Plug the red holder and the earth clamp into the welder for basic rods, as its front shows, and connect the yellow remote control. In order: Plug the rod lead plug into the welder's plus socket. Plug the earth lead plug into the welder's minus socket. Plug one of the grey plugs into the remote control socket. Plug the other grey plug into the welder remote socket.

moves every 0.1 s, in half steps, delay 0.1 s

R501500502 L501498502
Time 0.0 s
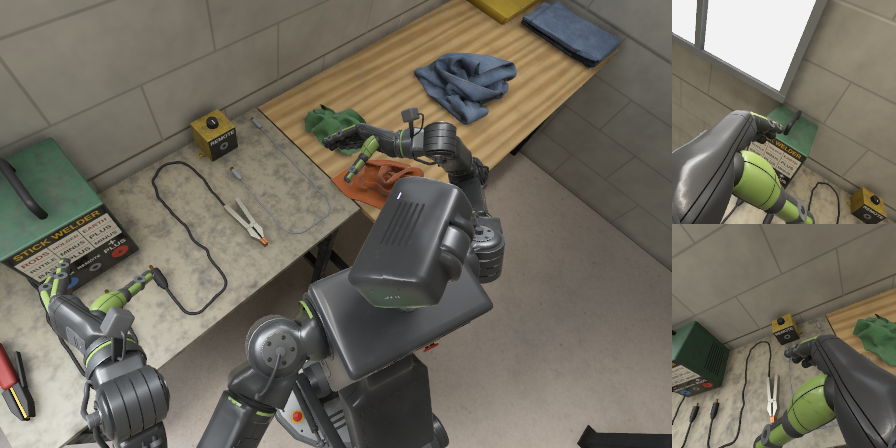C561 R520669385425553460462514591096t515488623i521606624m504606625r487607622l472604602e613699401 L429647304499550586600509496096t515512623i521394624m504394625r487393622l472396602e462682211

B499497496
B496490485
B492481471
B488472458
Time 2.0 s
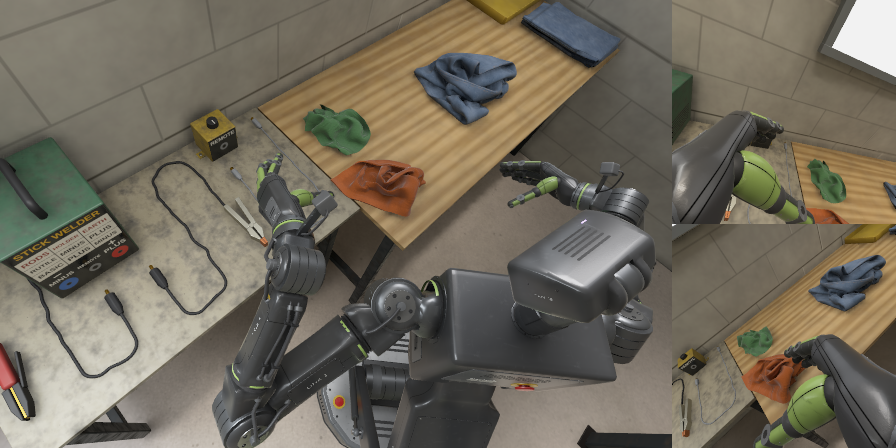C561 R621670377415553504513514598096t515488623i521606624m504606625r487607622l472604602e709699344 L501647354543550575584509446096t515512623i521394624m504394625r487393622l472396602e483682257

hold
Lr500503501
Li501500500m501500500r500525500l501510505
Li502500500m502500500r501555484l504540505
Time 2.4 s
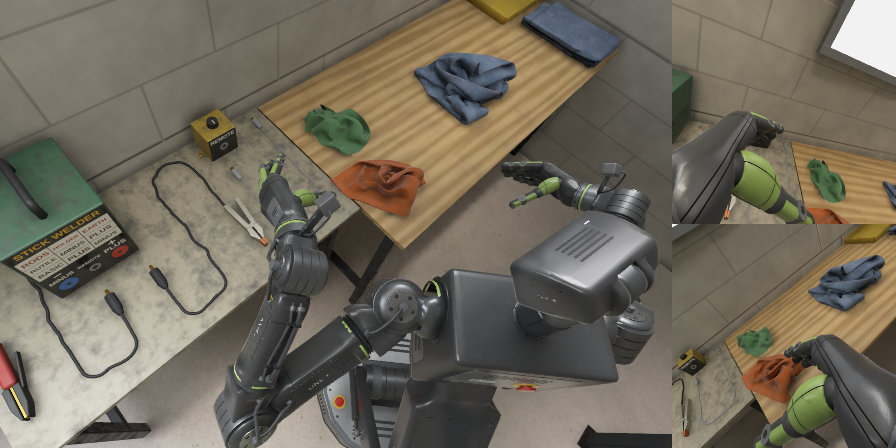C561 R622670377415553504513514598096t515488623i521606624m504606625r487607622l472604602e709699344 L502647353543550575584509446096t515512623i521394624m504394625r487400623l472397603e483682257

Lr502559458l507562484
Li502500500r502538446l506552457
Lr502513462l503525456
Ll500503473
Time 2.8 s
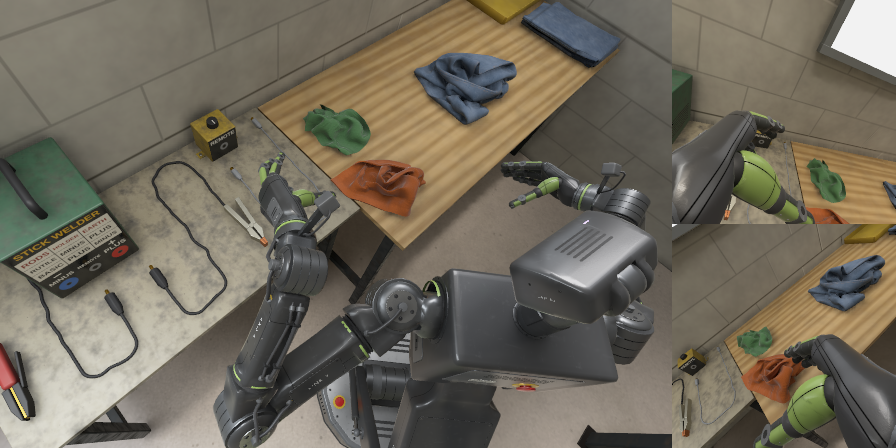C561 R622670377415553504513514598096t515488623i521606624m504606625r487607622l472604602e709699344 L502647353543550575584509446096t515512623i524395624m506394625r490460569l479462566e483682257

Lr500500496l500500493
Lr500500498l501500498
Ll501500498
L503496503500500503500
L504492505498500504500
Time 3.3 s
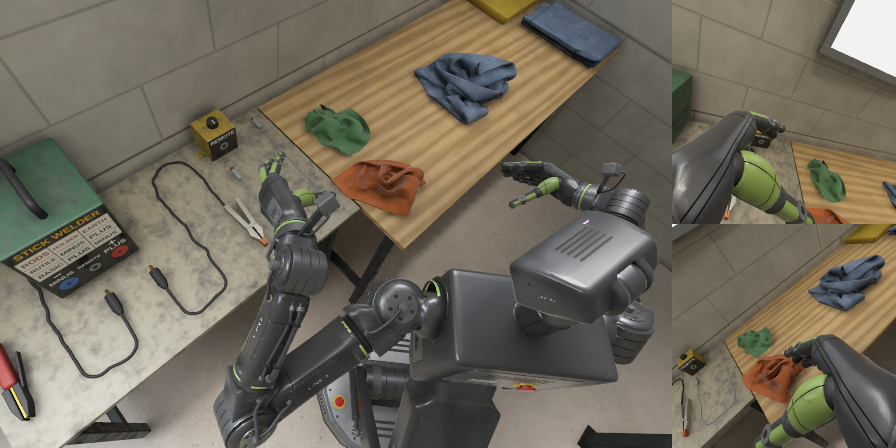C561 R621670377415553504513514598096t515488623i521606624m504606625r487607622l472604602e709699344 L502646354542551575584510446096t515512623i524395624m506394625r490460566l479461561e483682257

L507488508500500506500
L506486510499500508500
L509484513498500510500e489470509
L510482515498500510500e489466509
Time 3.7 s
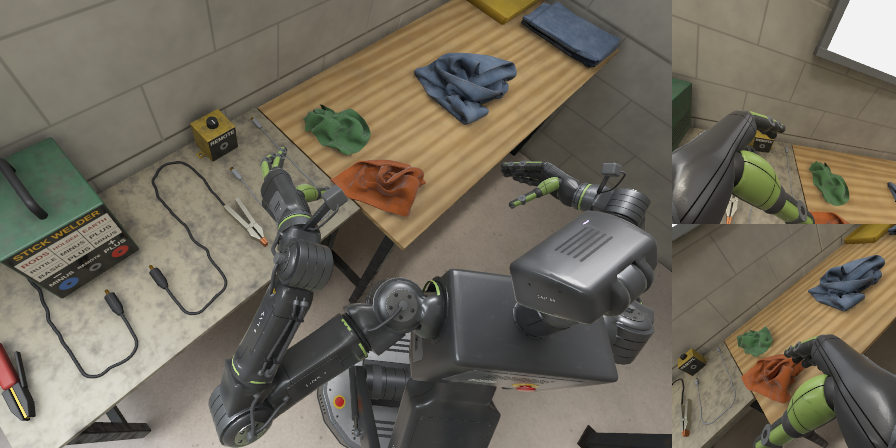C561 R621669377415553504513514598096t515488623i521606624m504606625r487607622l472604602e709699344 L502644355540554574583514446096t515512623i524395624m506394625r490460566l479461560e481677259

L513480518499500511500e489462512
L516478521499502514500
L520476523499502514500
L524476527500504516500
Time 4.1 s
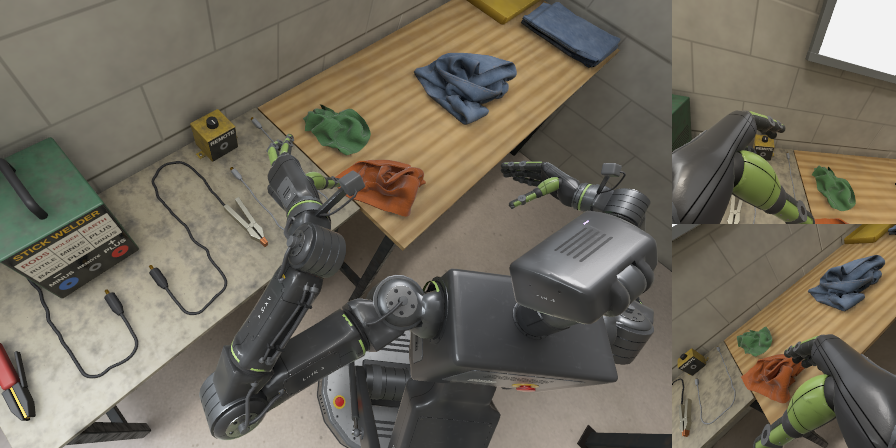C561 R621670377415553504513514598096t515488623i521606624m504606625r487607622l472604602e709699344 L505640359535558574581521445096t515512623i524395624m506394625r490460566l479461560e477669264

L528476532502506514500e484460533
L532474533502506514500e485454537
L535474533502508511500
L537476536504510510500
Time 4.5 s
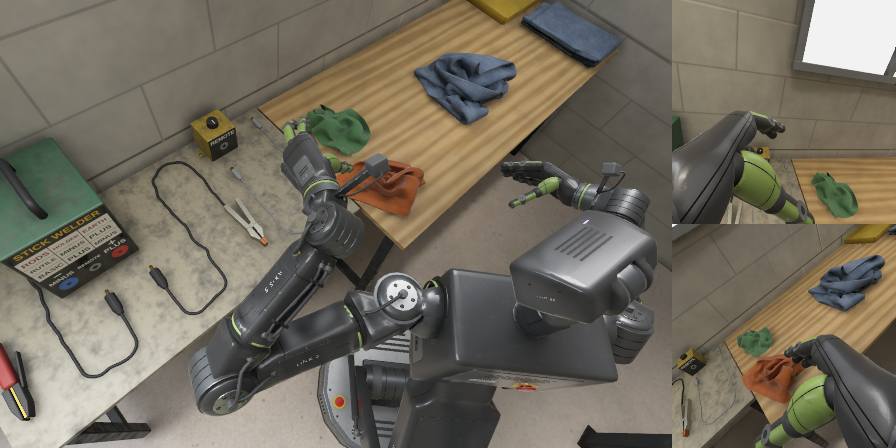C561 R621669377415553504513514598096t515488623i521606624m504606625r487607622l472604602e709699344 L511635366532561573576530442096t515512623i524395624m506394625r490460566l479461560e474660272

L539478538505510509500
L540480539504510507500
L541482538504512505500e486480566
L541484538506512500500e484492567
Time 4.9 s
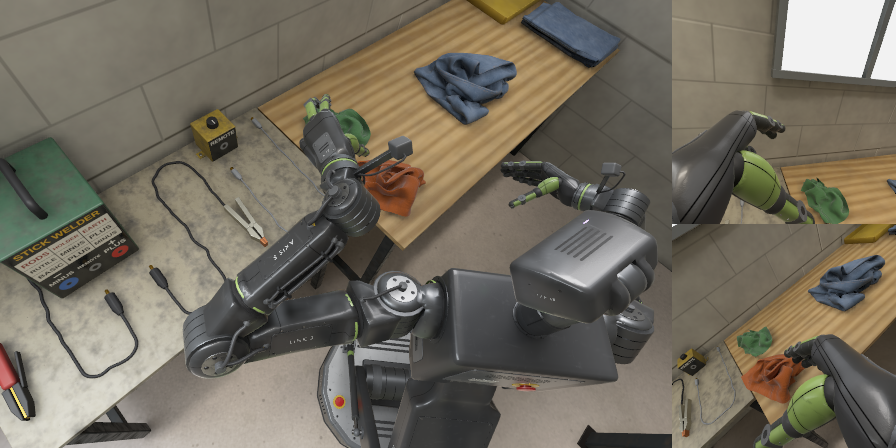C561 R622670377415553504513514598096t515488623i521606624m504606625r487607622l472604602e709699344 L521630375535560572568536436096t515512623i524395624m506394625r490460566l479461560e470654286

L537484536507512496500e488500569
L533486538506512492500e490508570
L526490536508512488500e491524569
L519494534508510485500e494534569
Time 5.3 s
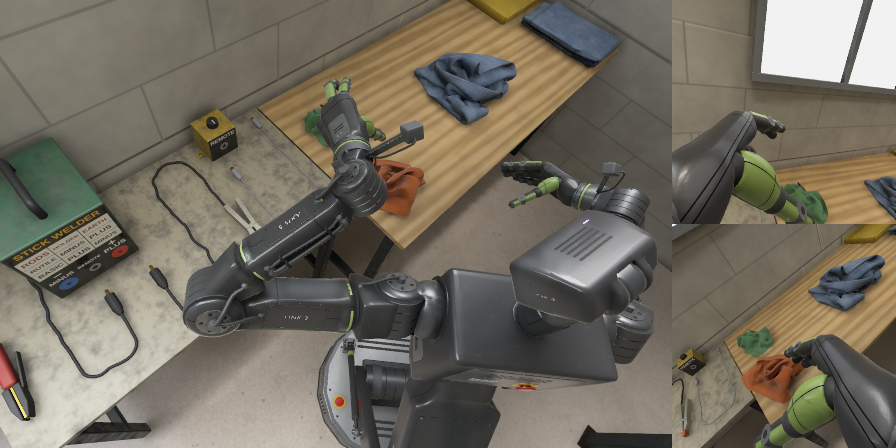C561 R622670377415553504513514598096t515488623i521606624m504606625r487607622l472604602e709699344 L527628382544555571565536432096t515512623i524395624m506394625r490460566l479461560e468655300

L511496530507506481500e496542562
L501500531506504476500e498546555
L487504530505500475500e501556550
Re498500501 L474508528503498473500e503562537
